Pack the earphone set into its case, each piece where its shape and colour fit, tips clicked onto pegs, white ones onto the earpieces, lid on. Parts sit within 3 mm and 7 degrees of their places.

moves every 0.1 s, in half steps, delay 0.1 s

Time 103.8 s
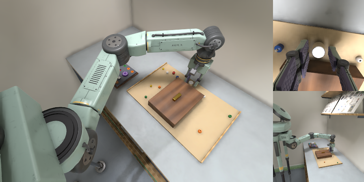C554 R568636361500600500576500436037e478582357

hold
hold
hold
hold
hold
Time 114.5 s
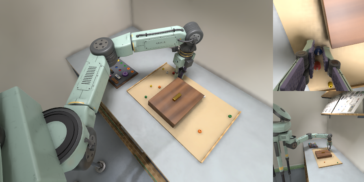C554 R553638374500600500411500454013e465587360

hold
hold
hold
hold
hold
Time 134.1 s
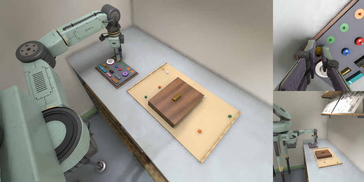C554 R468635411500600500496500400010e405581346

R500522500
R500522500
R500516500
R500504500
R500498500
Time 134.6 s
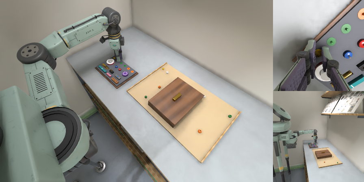C554 R468637411500600500496500400010e405582346

hold
hold
R502498500500500500510
R502498500500500500506
R500498500
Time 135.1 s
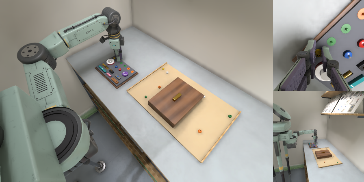C554 R468637411500600500496500400014e405582347

hold
R498494500
R500482500
R508470497500502500500e504480499
R521464493500506500500e514476504
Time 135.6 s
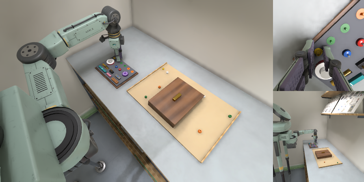C554 R468634411500600500496500400016e405580346

R544464486500514500508e523480509
R574470479500524500500e538484518
R595478474500532500500e553488526
R603484471500534500500e559492527
R602490469500534500500e563496527
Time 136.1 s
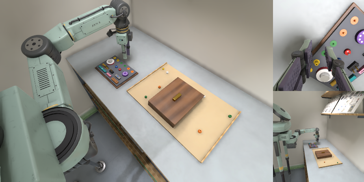C554 R483626406500600500479500402024e413576350

R606494467500534500500e567498526
R606498469500534500500e571500525
R603502471500534500500e572502521
R601504471500534498500e574504519
R604508469500534498500e577506515
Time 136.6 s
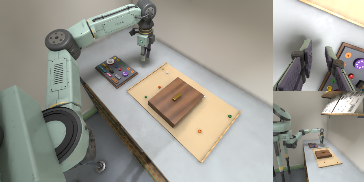C554 R511625398500600500450500413025e431576357

R599512470500532498500e579510514
R591518473500530500500e573510509
R568520480500522500500e554508504
R540520488500512498500
R519514495500506498500
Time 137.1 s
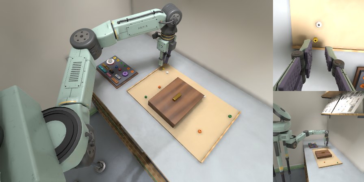C554 R536629391499600499428499431025e452578360

hold
hold
R500500500
hold
R500508500
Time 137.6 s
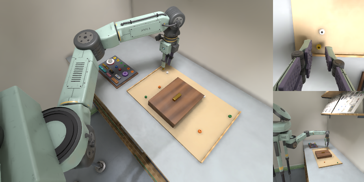C554 R537631390500600500427500432025e453579360

R498522500
R498534500
R500538500
R500532500
R500520500
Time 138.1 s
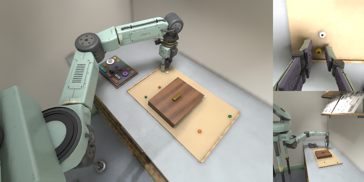C554 R537638390500600500427500432025e452582360

R500510500
hold
hold
R500498500502500500476
hold
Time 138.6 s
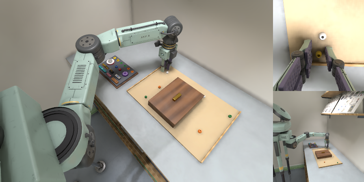C554 R537640390500600500427500432024e452584361

hold
hold
hold
hold
hold
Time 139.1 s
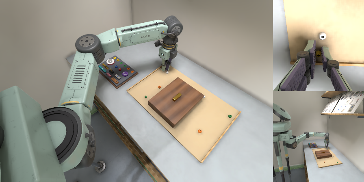C554 R537639390500600500427500432011e452584361

hold
hold
hold
R500488500
R498476502
R485466506500494500500e486476496
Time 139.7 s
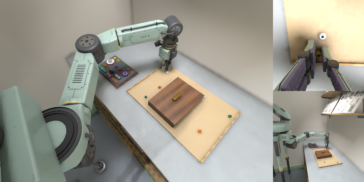C554 R537638390500600500427500432010e452583360

R468464511498486500500
R446468520498476500500
R429476526500468500500
R419482528500464500500e435488490
R415486530500462500500e437486489
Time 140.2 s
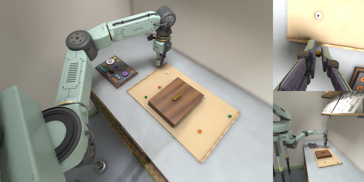C554 R527630394501600500438501421010e443579359

R414490532498462502500e443490488
R416492532498462502500e443496486
R419496530500462500500e444496484
R415498530500462500500e442496481
R415498530500462502500e450498483
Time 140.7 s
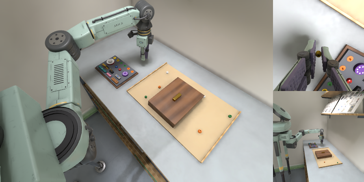C554 R502628403501600500473500404010e424576355

R416498532500462502500e456500483
R419502530500464502500e455498479
R417504530500464500500e457496479
R417506530500462500500
R419508530500462500500
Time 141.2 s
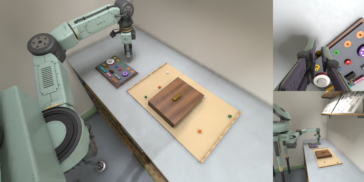C554 R479628411500600500507500400010e412576350

R425512527500466502500
R434514523500470502500
R451516517502478502500
R472516510502488500500
R489512504
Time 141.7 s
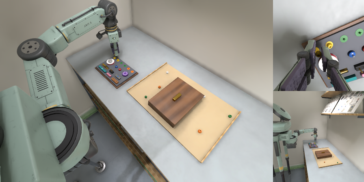C554 R463631417500600500533500406010e406579347

R498504502500498500500e498496498
Re502492500
hold
R500502500
R500506500
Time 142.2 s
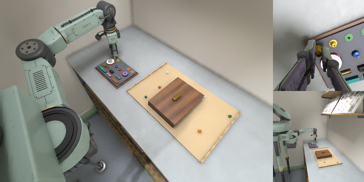C554 R462632417500600500535500406010e406578347

R500510500
R500514500
R500516500
R500520500
R500522500
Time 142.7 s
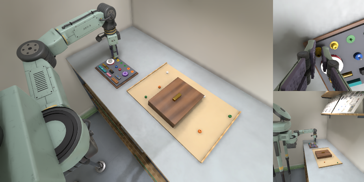C554 R462635417500600500534500406010e406580347

R500522500
R500516500
R500504500
R500498500
R500496500
hold
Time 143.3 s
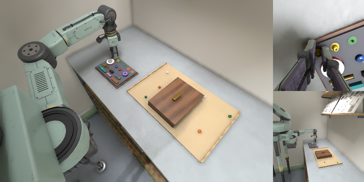C554 R462637418500600500534500406010e406581347

hold
R500498500500500500510
R500498500500500500506
R500498500
hold
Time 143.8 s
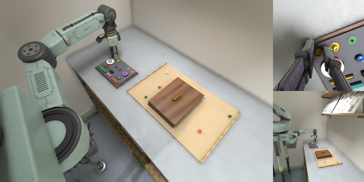C554 R462636418500600500534500406017e406581347

R500494500
R500482500
R505470493e501480496
R513464478e497476493
R527466455500498500509e490478488
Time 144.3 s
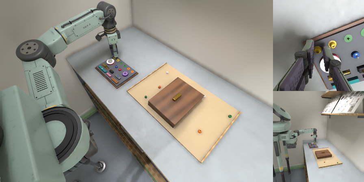C554 R463632416500600500534500406017e406579347

R542472431500496500500e486478486
R555480415498496500500e486482486
R560484406498496500500e490482488
R561490402498494500500e493484491
R561494404498494500500e501486496
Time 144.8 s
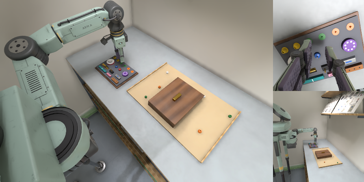C554 R475626396500600501538501407026e403573343

R563496402498496500500e504486499
R563498402498496500500e512486504
R561500400498494500500e517486507
R561504404e523488511
R561506404498496498500e532488515
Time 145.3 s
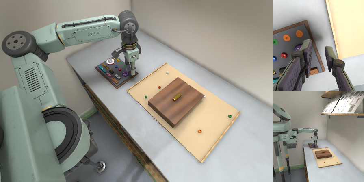C554 R491625371499600501542501409026e405569343

R563508402498494498500e540486518
R558512408e544482517
R553516415498496500500
R542518435498496500500
R526518459
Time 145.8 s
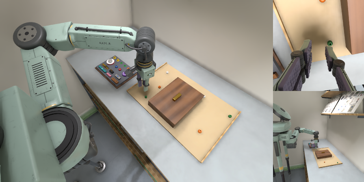C554 R506628347500600501546501411026e415564347

R513514482
R505508493
hold
hold
hold
hold
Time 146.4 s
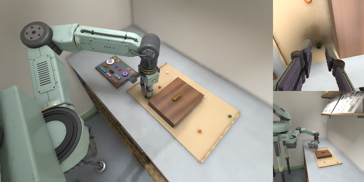C554 R509631343500600500546500411026e419565350

R500516500
R500530498
R500538498
R500534500e501510504
R500524502e502504502
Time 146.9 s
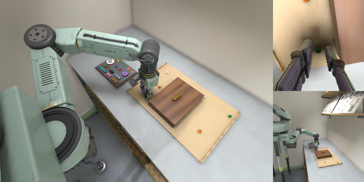C554 R509638343500600500546500411026e419568351

R500514500
hold
R500502500
R500500500500500500475
hold
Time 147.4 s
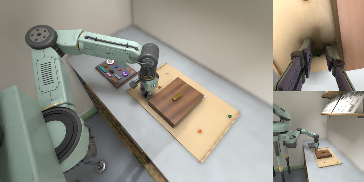C554 R509639343500600500546500411026e420569351

hold
hold
hold
hold
hold
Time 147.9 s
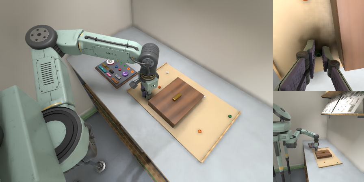C554 R509639343500600500546500411012e420569351

hold
hold
hold
R500488500
R500476502
R492466513
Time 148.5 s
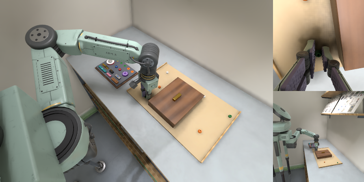C554 R509639343500600500546500411012e419568351

R483464530
R469466556e466496483
R456472576e459496478
R449480587e459504480
R446486593e462510482
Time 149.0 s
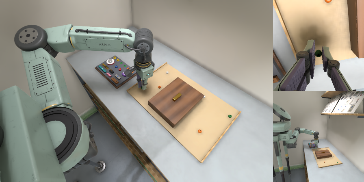C554 R502629356500600500546500411012e410567346

R448492593e471512488
R447494595e477512491
R446498595e483512493
R444502595e486516496
R446506595e492514499
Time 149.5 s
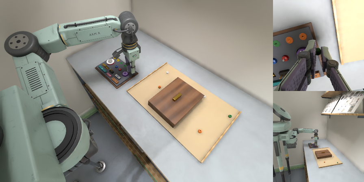C554 R487628381500600499546499411009e405571344

R448508593e501512504
R453512584e503514507
R459518573e507516509
R473520549e505514507
R486518528e503510505
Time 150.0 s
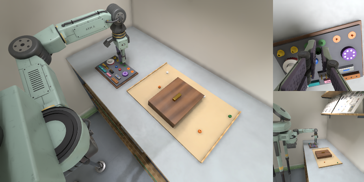C554 R475630401500600499546499411010e405574345

R496510512
R500504502
hold
hold
R498502498
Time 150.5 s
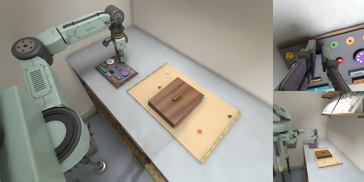C554 R473633405500600500546500411009e405576345

R497504495
R497506495
R498508498
R500512500
R500514500
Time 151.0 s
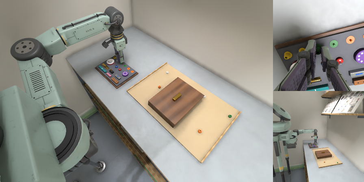C554 R472634404500600500546500411009e404576345

R500520500
R502526500
R502522500
hold
R502506500
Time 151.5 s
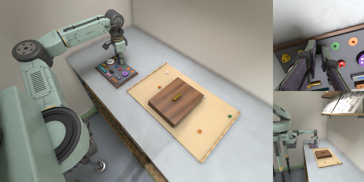C554 R472637404500600500546500411009e404578345

R502500500
hold
R502498500
hold
hold
R502496500
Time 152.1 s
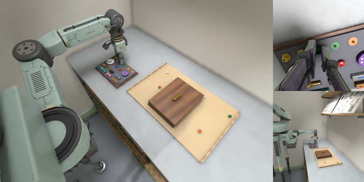C554 R472636404500600500546500411009e404578345

R502494500
hold
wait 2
R500504500
R500510500
R500506500
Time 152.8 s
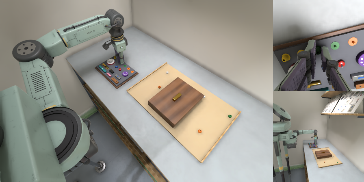C554 R473636404500600500546500411009e404578345

R500502500
R500500500
hold
hold
R500500500500500500510
R500500500500500500508
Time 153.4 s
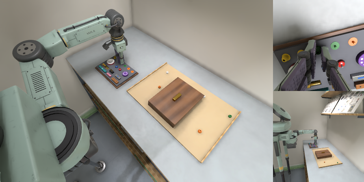C554 R473636404500600500546500411010e404578345

hold
hold
R500494500e500490498
R500482500e501482496
R507472495
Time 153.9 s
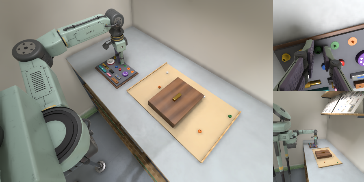C554 R473635404500600500546500411017e404577345

R518470487500504500500
R540470474500508500508
R563474457500512500500
R581478443500516500500e532484515
R588482438500518500500e540484518
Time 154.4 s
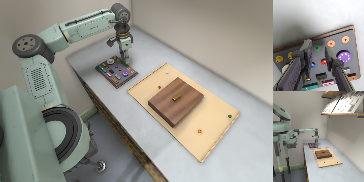C554 R485628396500600500539500408025e409573347

R590484437498518500500e546484519
R593488435498520500500e551488522
R593488435500520500500e555490522
R592490437500520500500e560490521
R594492435498518498500e568490520
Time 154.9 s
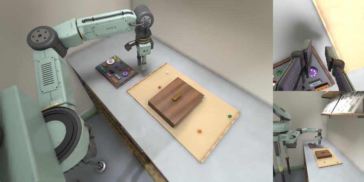C554 R510624379500600500522501402025e423569353

R593494435498518498500e570494518
R590494437500518500500e574494517
R593494435500520500500e581494514
R594496435500520500500e585496511
R592496437498518498500e586498507
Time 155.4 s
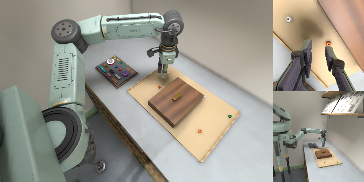C554 R534623362499600500504500400025e445567357

R592496437498518498500e589498503
R593498435500518498500e591498497
R593500435500520500500e594500492
R592500437500520500500e595502486
R593500435500518498500e596504482
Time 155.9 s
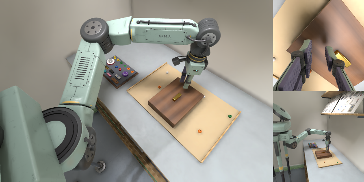C554 R559622344499600499487499401025e470567355

R590502437500518498500e590506477
R593504435500520498500e595508470
R592508437500520498500e594510463
R590510437500518498500e595512457
R590514437500518498500e592514451
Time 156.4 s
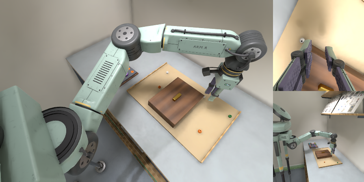C554 R584623327499600499470499405025e496569347

R588520440500518498500e587518448
R579524447500516498500e574520450
R559526458500512498500
R536526475
R515520492500502498500
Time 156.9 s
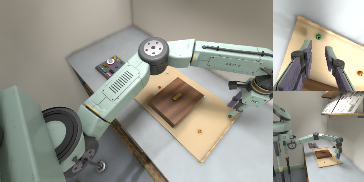C554 R601629315499600499459499409025e514574335

R504510499
hold
hold
hold
R498514502
R498530502502502500500
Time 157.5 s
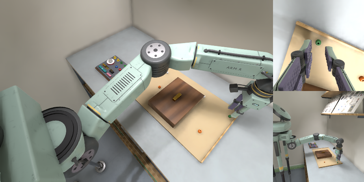C554 R602631315500600500458500409025e514575335

R498540502
R498534502500500500500
R498526502
R500514500e500500500
hold
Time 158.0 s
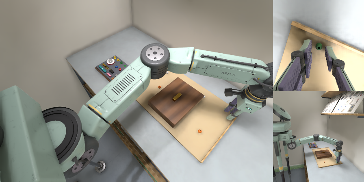C554 R601639315500600500458500409025e513579336

hold
R500500500
R500502500500500500475
hold
R500500500
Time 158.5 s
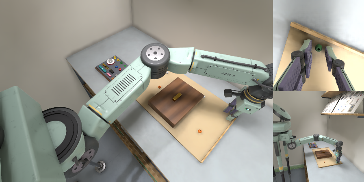C554 R601640315500600500458500409023e514579336

hold
hold
hold
hold
hold
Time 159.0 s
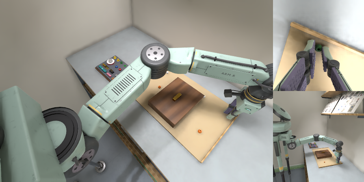C554 R601639315500600500458500409012e514579336

hold
hold
R500488500
R498474502
R493460505
R484452510500502500500
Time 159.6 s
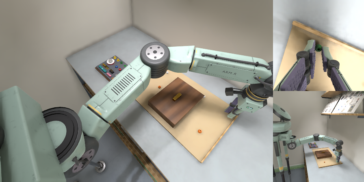C554 R601635315500600500458500409012e513577336

R462454527500506500500e462472525
R437462543500508500500e437472543
R419472557500510502500e419482553
R412480560498510502500e416486550
R410488563498510502500e406490549
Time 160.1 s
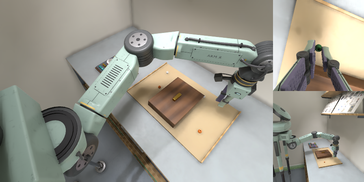C554 R584625326501600500451501413012e496571347

R408490563500510502500e407494543
R410494562500512502500e408498537
R408496563500512502500e407500531
R410498562500512502500e407502525
R408498563500510502500e406504520
